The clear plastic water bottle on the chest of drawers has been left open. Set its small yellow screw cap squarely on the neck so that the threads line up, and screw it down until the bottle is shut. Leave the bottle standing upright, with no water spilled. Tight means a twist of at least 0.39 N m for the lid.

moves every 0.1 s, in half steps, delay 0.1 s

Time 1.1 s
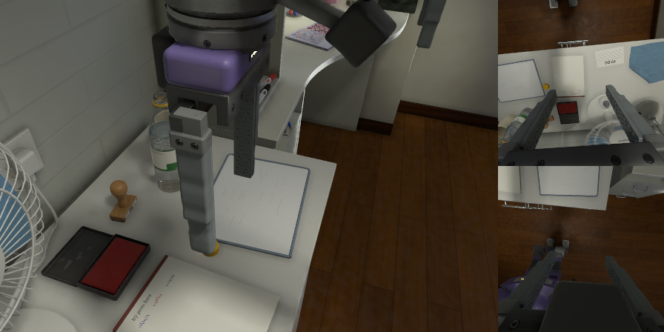C539 R565553393500600500533500594080e650509339 L495559309500600500467500406080e583529272

hold
R494504502501498502500 L499504503500498500500
R486510504502498506500 L498510508500492500497
R469520508503496512500 L496520519500486500500
R454530514507492517500 L494532528500478500494
R437542517508488523500 L492546539501468502500
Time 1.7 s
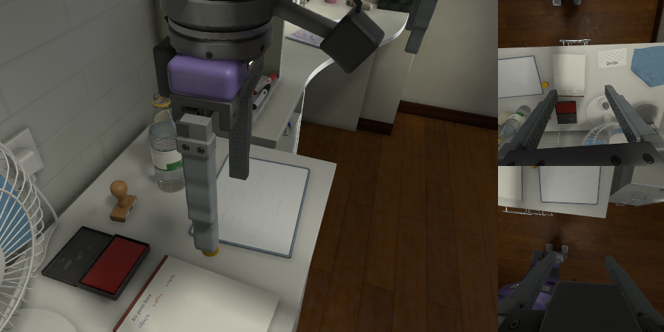C539 R560556394493600502530500595080e650509339 L495562312500600500475500403074e583529272

R422552520508486531500 L490556550501460502496
R414558523508484533500 L490562557501456502500
R412558522506484534500 L489566560501454502497
R412556522505484537500 L487568561503452501500
R412556522505484537500 L487568561503452501496
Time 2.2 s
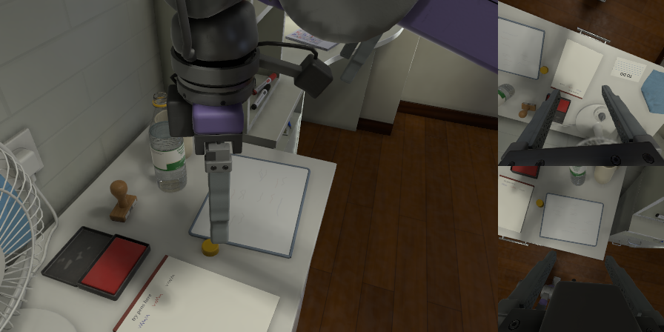C539 R537571400464593506516500599080e648510340 L492578327498600501515501401067e582531277

R412556522504484536500 L489568560503452501500
R413554521504484536500 L487568561503452501497
R412554519503484537500 L487568561503452501500
R412554519500484536500 L489568560503450501496
R414554518500486536500 L488570558503450501500
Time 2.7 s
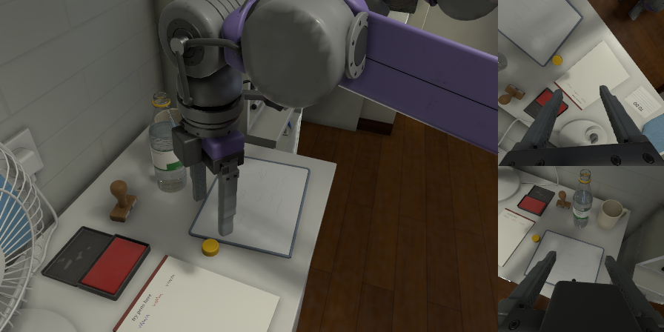C539 R513587406434575500501500600080e638513347 L489598344497600502558503419056e577540285

R416554517499486534500 L489570555503450501497
R418554513498484533500 L491568552503452501500
R419554508498486533500 L490568547503452501500
R429550501497488528500 L491560537502456499500
R440542496495490522500 L494550528503464498497
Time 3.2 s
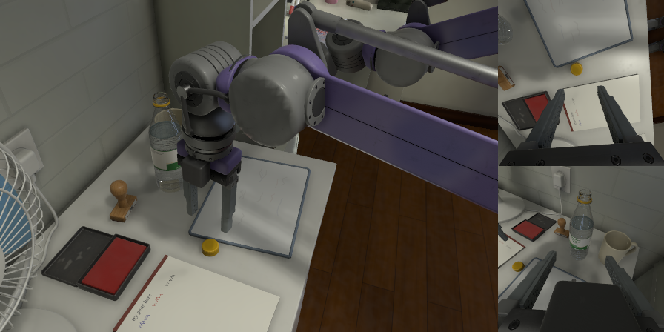C539 R490602409414551489487500599080e620525360 L486617358496600502589505454053e572554294

R456532495497492517500 L498536518503474501500
R474522493499496510500 L498522511501484502500
R488510496 L499510506500492500500
L501504502
R499500498
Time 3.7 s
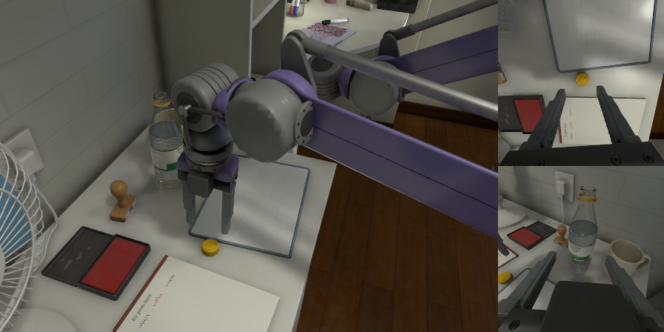C539 R481608408410541484482500598080e611535366 L485624362496600503595505471050e570562297

hold
R500500500
R494502499 L499504498
R484504498 L500508500500500500496
R469510496 L501518502
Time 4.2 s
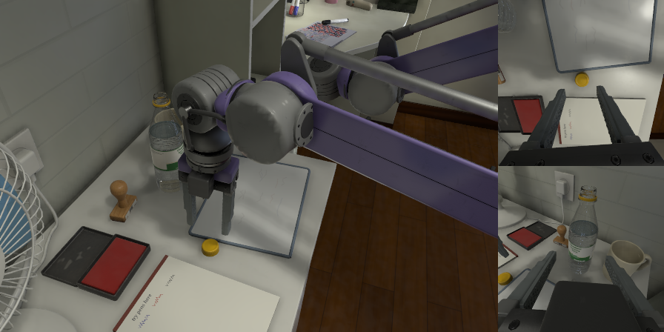C539 R480609408410541484482500598080e611535366 L485625362496600503595505470050e570561297

R452516493498498501496 L499528503500500500495
R441518491 L499538503
R435516492500500500494 L501544502500500500496
R436514490 L501540502
R442512488 L500534500
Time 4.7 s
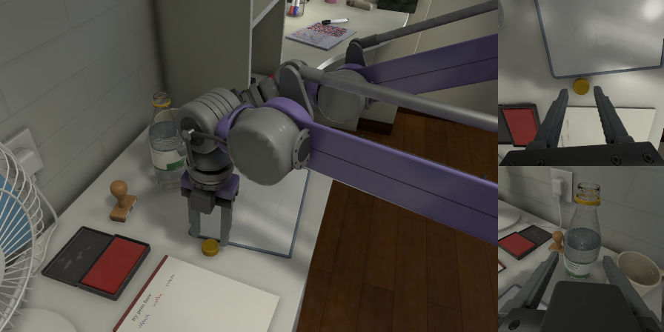C539 R465613406410541483481500598072e603544368 L486634362496600503595505471041e570562297

R453510490 L500528500
R468508495 L500518500
R483504497 L500510500
hold
hold
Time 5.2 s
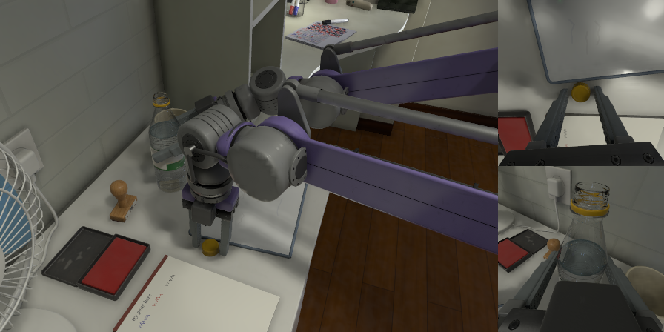C539 R456615404410541483482500598072e597553368 L485640363496600503595505471041e570563298

R500500500500500500495 L500500500500500500495
hold
R500500500500500500495 L500500500500500500495
R500500500500500500495
R500500500500500500495 L500498500500500500495
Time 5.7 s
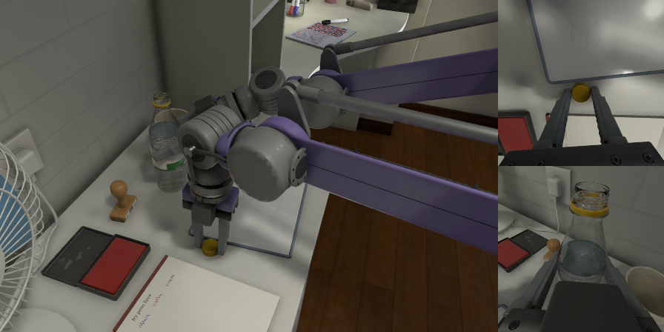C539 R456615404410541483482500598064e597553368 L485640363496600503595505471032e570563298

hold
R500500500500500500495
hold
R502500499500500500495 L500500500500500500495
R502500499500500500504
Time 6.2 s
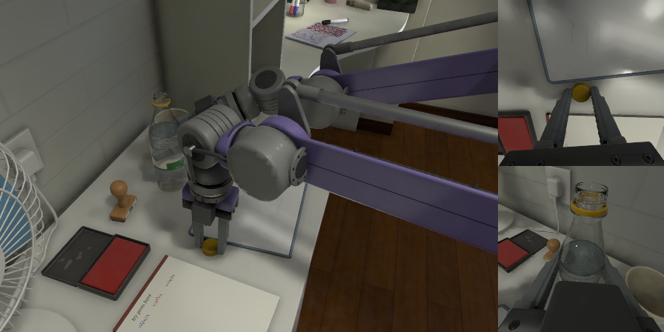C539 R456615404410541483482500598060e597553368 L485639363496600503595505471031e570563298

hold
R500498500 L500498500
R500492500500500500504 L500490500
R502482499 L502474499500498500500
R507468496 L502454499500494500500
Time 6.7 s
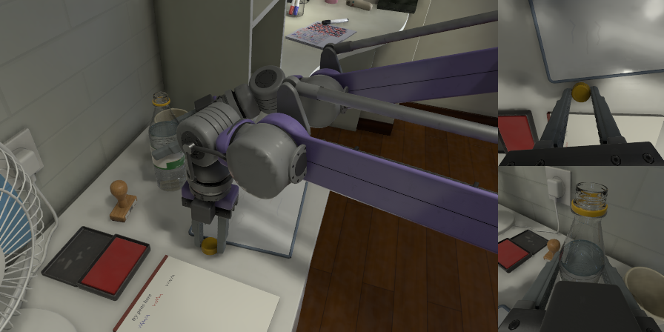C539 R456614404410541483482500598059e597553368 L485638363496600503596505471030e570563298

R512456490 L503436498500492500500
R528454477 L508418490497488499500
R544460461 L511406481497484499500
R557478448 L519402471497480499500
R566492440 L524406463499476498500
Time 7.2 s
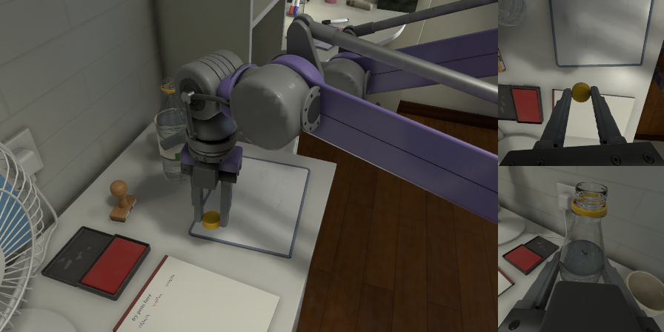C539 R463604398410541483482500598058e603542364 L487617360496600501598504482030e572558296

R571498437 L526408459499476498500
R571500437 L527408458498476497500
R571500437 L527408458499476496500
R571500437 L527410458501476497500
R570502435 L529410460501476497500
